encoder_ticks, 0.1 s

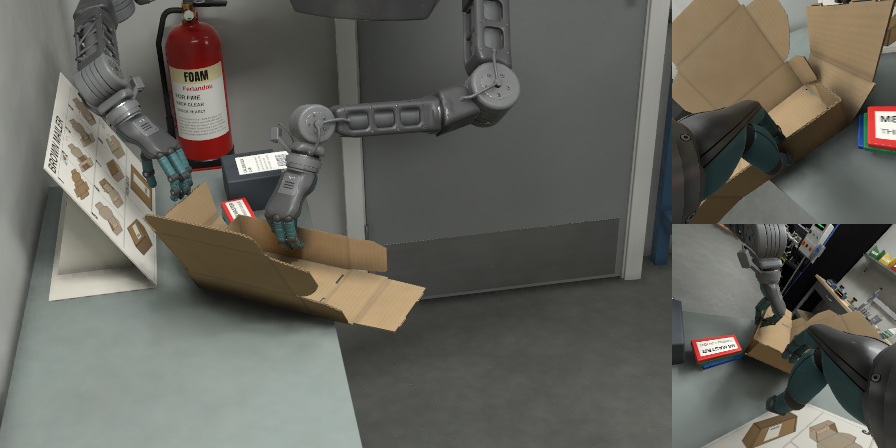R joints 73 49 -81 80 112 -56 -53, 603 -206 963, 2 6 -100, 30 95 7, 66, tips 16 6 124, 21 87 125, 4 87 125, -13 88 122. L joints 46 17 -62 86 24 -72 46, 583 11 859, -7 1 -100, -98 20 7, 0, tips 15 -35 123, 21 -47 124, 4 -46 124, -12 -46 121. Torso joints 382. Base. Camera 2157 675 1897, -81 -29 -51, -31 95 -5
2880,2608,1124,2961,3318,1414,1442,66,16,6,124,21,87,125,4,87,125,-13,88,122,2571,2245,1345,3021,2325,1224,2574,0,15,-35,123,21,-47,124,4,-46,124,-12,-46,121,382,0,0,2048

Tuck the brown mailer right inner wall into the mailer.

2881,2577,1135,2908,3334,1381,1394,66,16,6,124,21,87,125,4,87,125,-13,88,122,2569,2238,1347,3018,2309,1210,2600,0,20,-72,104,17,-23,110,5,-36,118,-11,-43,119,382,0,0,2048
